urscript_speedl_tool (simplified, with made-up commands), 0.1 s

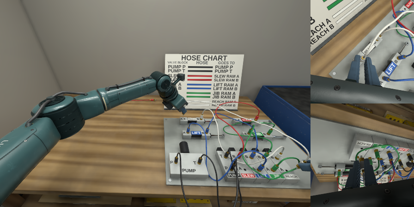R 443 370 221, -28 80 52, -87 1 -48, 10. L 123 367 487, 52 81 29, 49 0 -87, 11. Base. Head 0 34. Camera 1346, 0 56 83, 100 0 0

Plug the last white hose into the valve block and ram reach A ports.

right: speedl(in_tool([-0.027, 0.007, 0.046, 0.00, 0.00, 0.00]), a=5)
right: rq_move(255)
left: speedl(in_tool([-0.011, 0.005, 0.067, 0.00, 0.00, 0.00]), a=5)
left: rq_move(254)
set_base([0.000, 0.000, 0.00])
set_head([0.00, 0.00])
